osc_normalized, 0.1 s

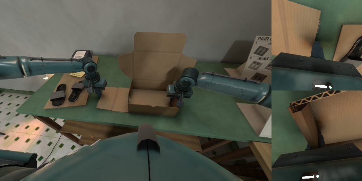R 467 -176 26, 21 -1 -98, 1 100 -1, 9. L 472 262 20, 0 3 -100, 2 100 3, 0. Base. Head 5 48. Camera 106 8 486, 67 6 -74, 9 -100 0

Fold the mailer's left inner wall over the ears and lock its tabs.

[0.000, 0.000, 0.000, 0.000, 0.000, 0.000, 0.88, 0.001, -0.020, 0.052, 0.000, 0.000, 0.000, 1.00, 0.000, 0.000, 0.000, 0.000, 0.000]
